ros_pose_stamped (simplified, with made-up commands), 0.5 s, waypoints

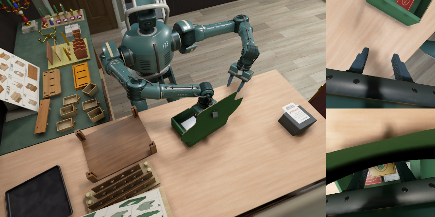R 497 108 94, 16 3 -99, 17 -98 0, 58. L 399 338 141, 10 -22 -97, -92 -40 -1, 52. Base. Camera 913 -260 968, -54 19 -82, 40 92 -5
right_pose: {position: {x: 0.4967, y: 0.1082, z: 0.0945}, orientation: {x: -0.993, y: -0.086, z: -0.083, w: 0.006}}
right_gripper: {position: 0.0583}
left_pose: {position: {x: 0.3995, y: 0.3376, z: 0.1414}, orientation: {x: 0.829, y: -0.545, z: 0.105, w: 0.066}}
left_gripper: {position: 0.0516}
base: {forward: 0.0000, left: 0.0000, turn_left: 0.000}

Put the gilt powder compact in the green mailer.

right_pose: {position: {x: 0.4968, y: 0.1080, z: 0.0217}, orientation: {x: -0.993, y: -0.086, z: -0.085, w: 0.007}}
right_gripper: {position: 0.0505}
left_pose: {position: {x: 0.3995, y: 0.3378, z: 0.1414}, orientation: {x: 0.830, y: -0.544, z: 0.105, w: 0.066}}
base: {forward: 0.0000, left: -0.0001, turn_left: 0.000}
